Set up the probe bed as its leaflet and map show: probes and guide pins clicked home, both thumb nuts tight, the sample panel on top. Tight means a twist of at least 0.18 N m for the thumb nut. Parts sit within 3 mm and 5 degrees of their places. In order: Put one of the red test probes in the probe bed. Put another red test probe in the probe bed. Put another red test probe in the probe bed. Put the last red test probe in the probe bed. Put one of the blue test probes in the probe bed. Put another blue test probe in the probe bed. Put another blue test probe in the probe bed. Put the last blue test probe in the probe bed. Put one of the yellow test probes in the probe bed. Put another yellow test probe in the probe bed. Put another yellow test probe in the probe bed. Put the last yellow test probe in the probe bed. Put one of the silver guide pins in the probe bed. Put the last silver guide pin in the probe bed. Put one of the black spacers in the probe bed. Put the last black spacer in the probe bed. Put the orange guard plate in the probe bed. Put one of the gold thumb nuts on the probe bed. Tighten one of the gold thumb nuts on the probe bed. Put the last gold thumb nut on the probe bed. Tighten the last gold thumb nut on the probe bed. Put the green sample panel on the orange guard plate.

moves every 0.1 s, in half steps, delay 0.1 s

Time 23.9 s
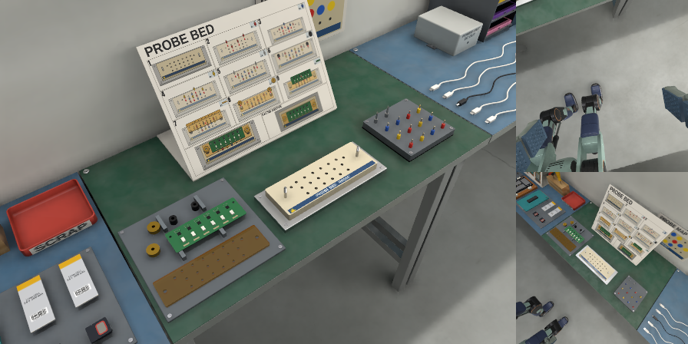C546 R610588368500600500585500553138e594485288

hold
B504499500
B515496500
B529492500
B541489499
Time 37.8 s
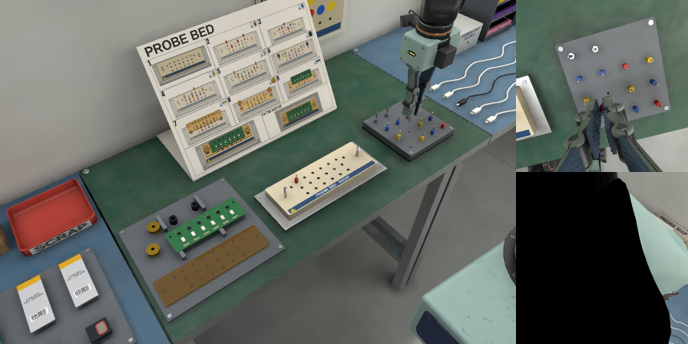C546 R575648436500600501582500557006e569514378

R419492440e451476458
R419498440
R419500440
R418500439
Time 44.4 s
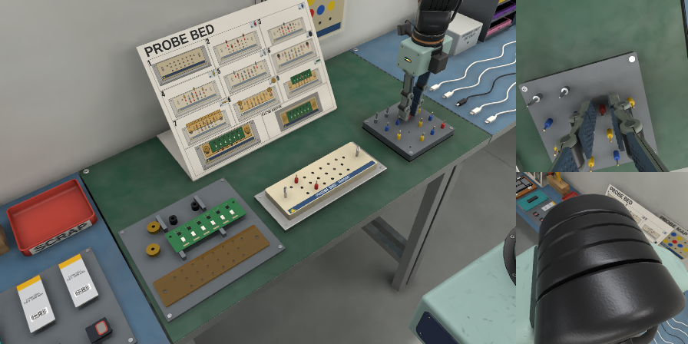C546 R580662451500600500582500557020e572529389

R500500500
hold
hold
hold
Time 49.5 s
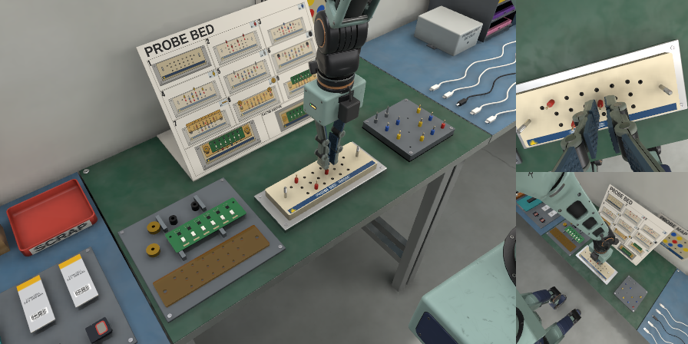C546 R528653405500600500582500557011e543509360

R591494545500500500508
R596500549
R599500549
R599500549e547510532
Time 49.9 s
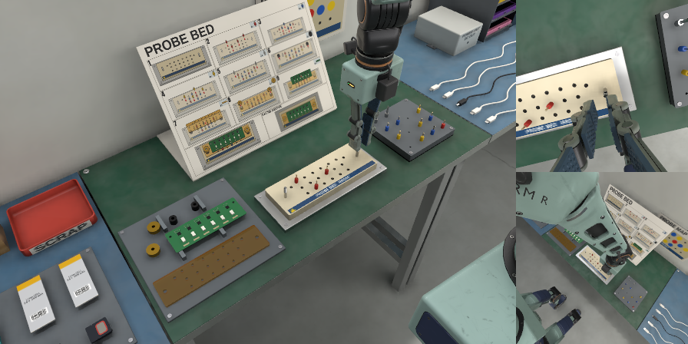C546 R547650415500600500582500557019e554507366

R594500548e545512530
R597500548e550514532
R597500548500500500500e550516532
R597500548
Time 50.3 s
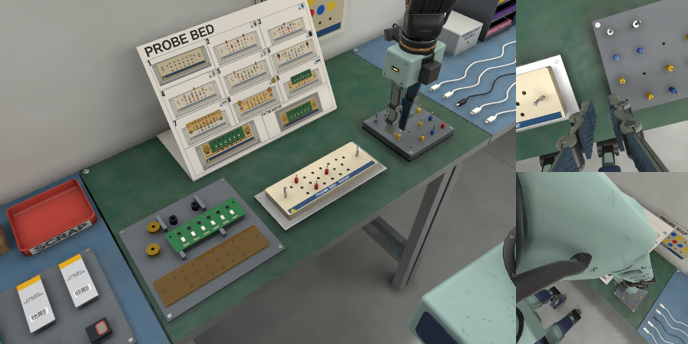C546 R568650426500600500582500557019e566510373

R594502548
R591506545
R581512542
R555524529
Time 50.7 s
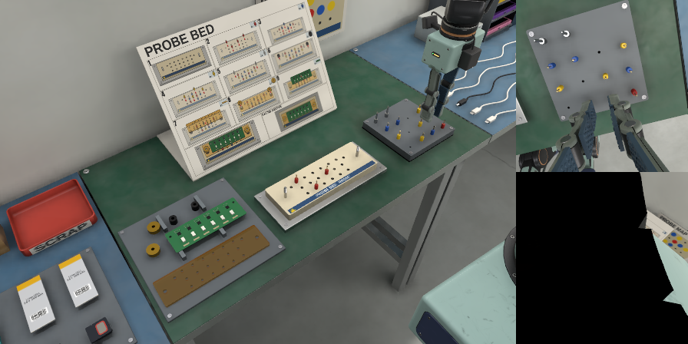C546 R589650436499600500582501557019e577515380

R530532514
R512524505
hold
hold
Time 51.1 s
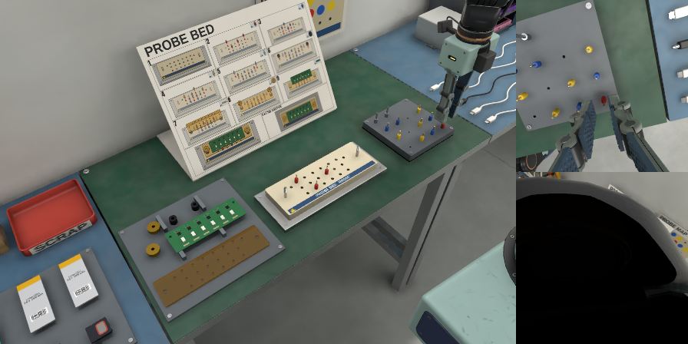C546 R598656441499600500582501557019e582520385

hold
R500514503
R502526504
R501528501
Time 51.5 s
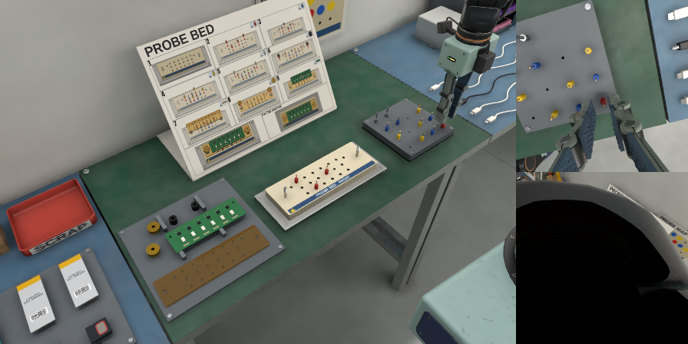C546 R598657441500600500582500557019e582521385

R500522500
R499512499
hold
R500500500
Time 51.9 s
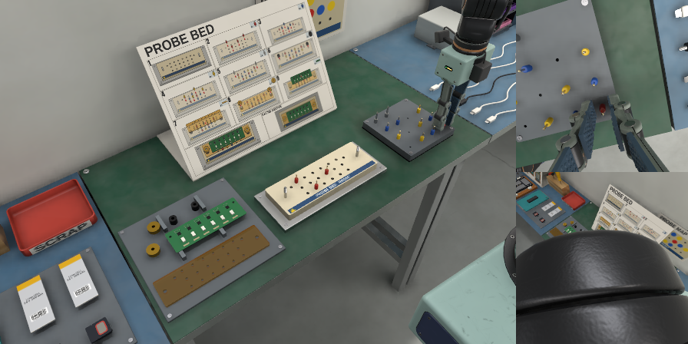C546 R598662441500600500582500557019e583524387

R500500500500500500480
hold
hold
hold
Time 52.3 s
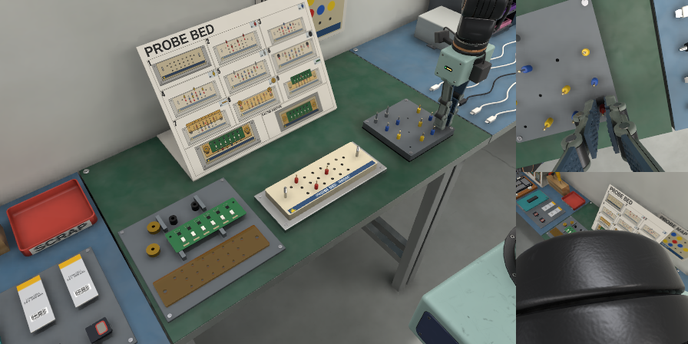C546 R598662441500600500582500557007e583524387

hold
hold
R500496500
R500480500
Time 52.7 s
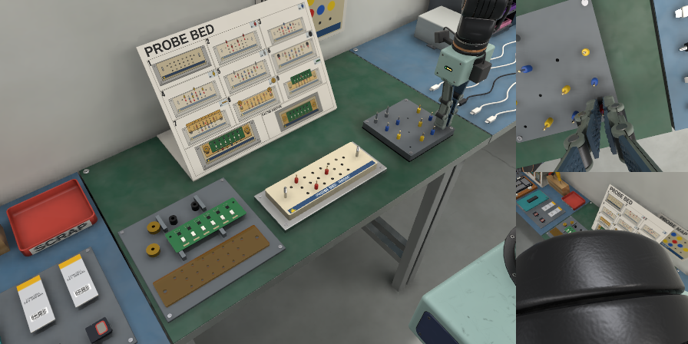C546 R598662441500600500582500557006e583524387

R499460499
R487436494
R470424489
R438446476
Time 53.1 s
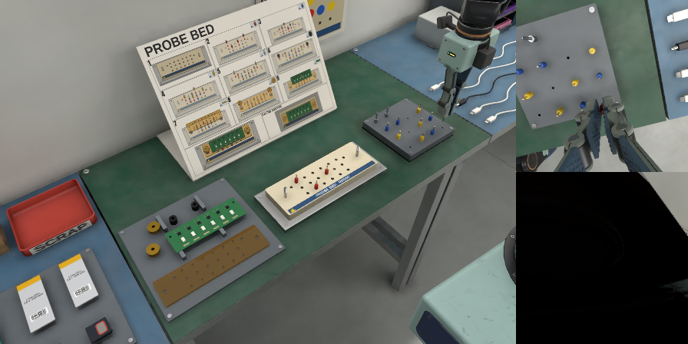C546 R596651440500600501582500557006e582518383

R411478464
R398496458
R396500457
R396500459
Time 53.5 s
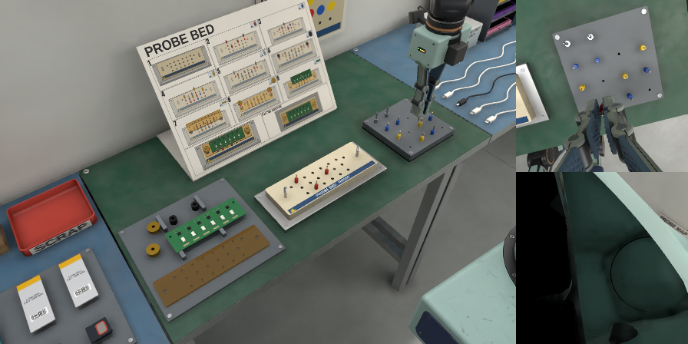C546 R576646432500600500582500557006e572510375

R396500459e441490470
R395500458
R393500457
R395502458
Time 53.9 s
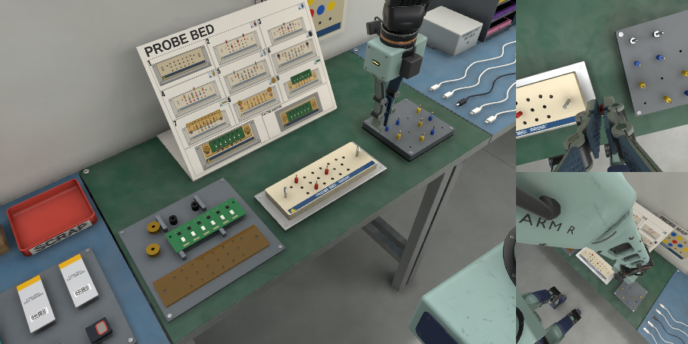C546 R553646423500600500582500557006e559507368

R403508461
R425528469
R452546481
R477540493
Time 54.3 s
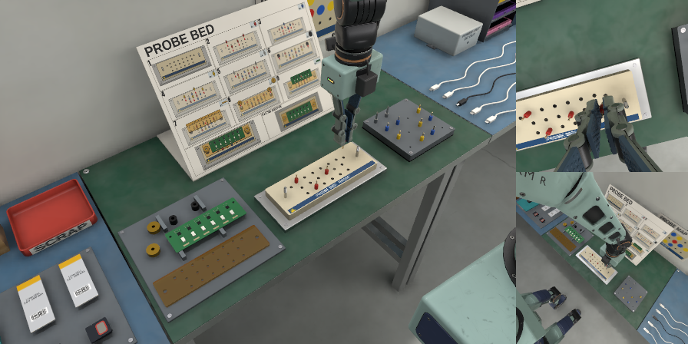C546 R535650415500600500582500557006e548509364

R493520499
hold
hold
hold
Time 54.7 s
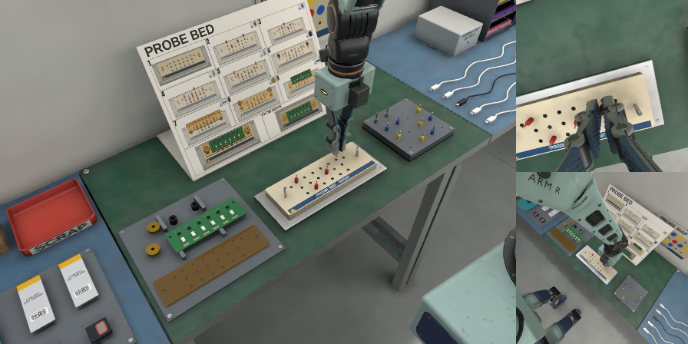C546 R533654414500600500582500557006e546512366

R500504500
R500510500
R501514501
R501516501
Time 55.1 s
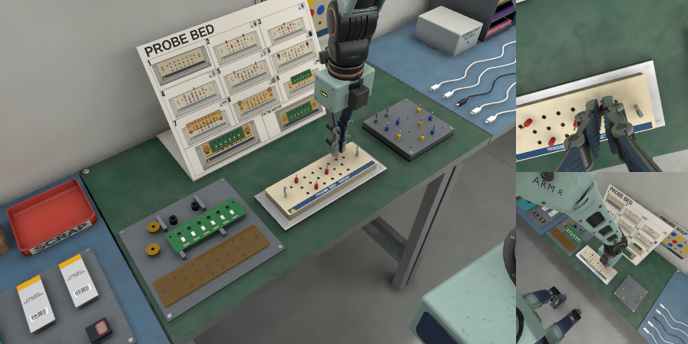C546 R533656414500600500582500557006e546512366

R500518500
R500520500
R500520500
R500518500
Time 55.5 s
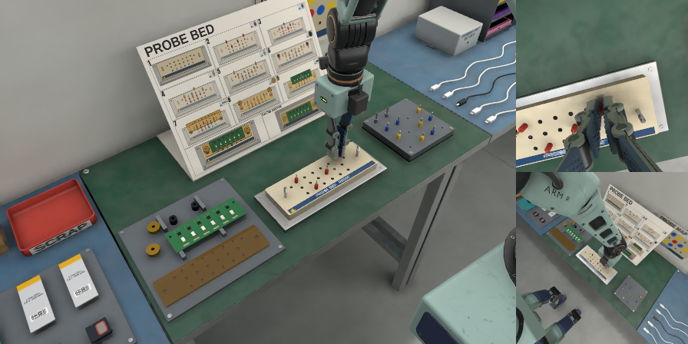C546 R533659414500600500582500557006e545515368

hold
hold
R500506500
R500500500500500500514
R500500500500500500505
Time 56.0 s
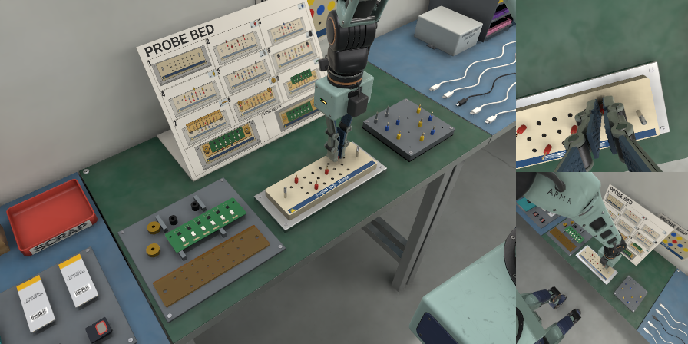C546 R533659414500600500582500557006e545515369

hold
hold
R499496501
R500480500
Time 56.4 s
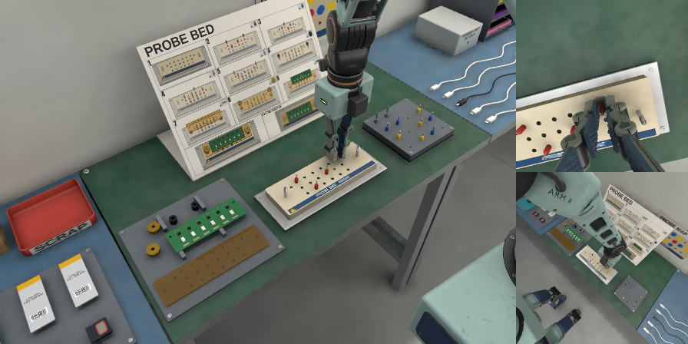C546 R533659414500600500582500557011e545515369

R503466503
R521460516
R543460533500500500508
R563476549
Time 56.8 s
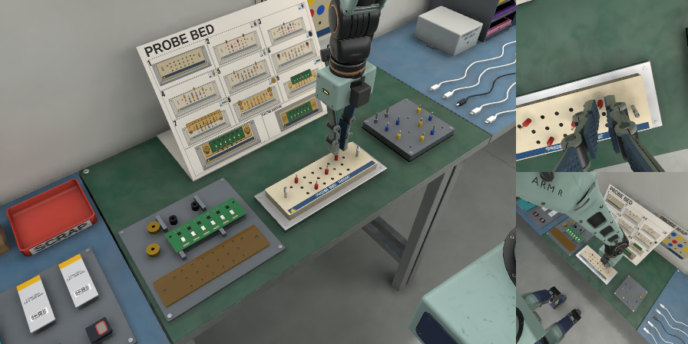C546 R534653416500600500582500557011e547511366

R575492560
R581502563
R582502564
R578506560e533524535
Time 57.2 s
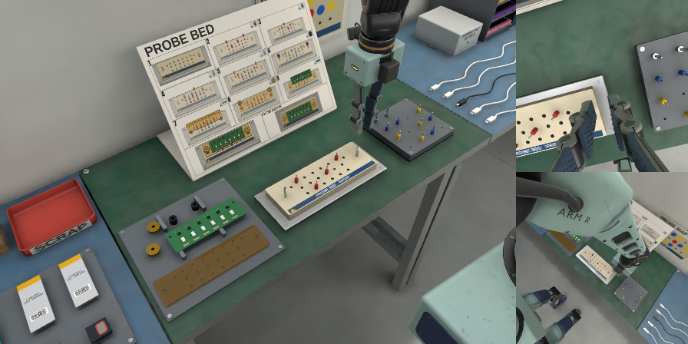C546 R550650428499600500582501557019e557512372

R568510554
R544524535
R525532520
R509522508501500499500
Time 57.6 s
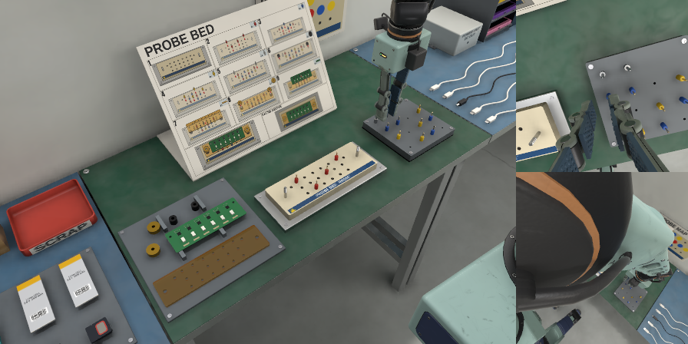C546 R564653439499600500582501557019e563518380

hold
hold
R500500500
R500504500
